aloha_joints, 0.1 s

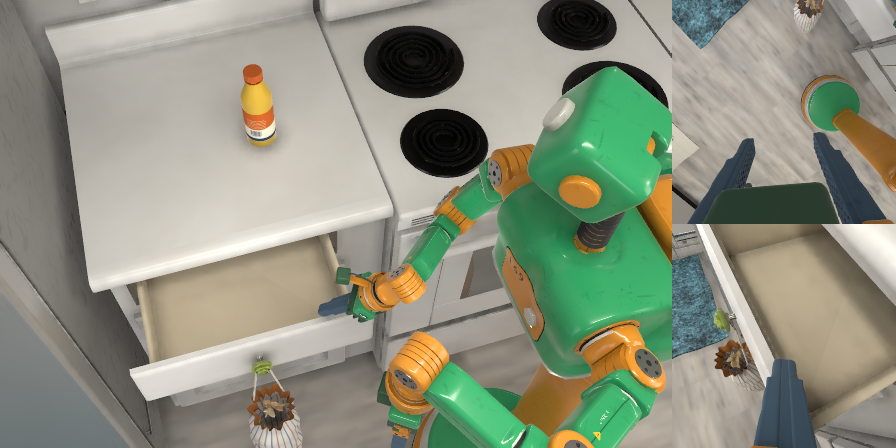R joints 7 23 -37 114 -15 -91 -112, 394 -199 141, 56 -33 -76, -51 -86 1, 0. L joints 118 33 -89 85 -68 108 -160, 371 138 421, 0 -1 -100, -58 -81 0, 57. Torso joints 866. Camera 547 430 1450, -15 -52 -84, -96 29 -1
[2.054, 0.581, -1.546, 1.478, -1.182, 1.880, -2.796, 0.72, 0.127, 0.400, -0.652, 1.987, -0.270, -1.591, -1.947, 0.00, 0.866]

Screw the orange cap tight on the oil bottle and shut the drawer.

[2.053, 0.581, -1.546, 1.477, -1.181, 1.880, -2.797, 0.72, 0.189, 0.235, -0.738, 1.780, -0.308, -1.559, -1.897, 0.01, 0.866]
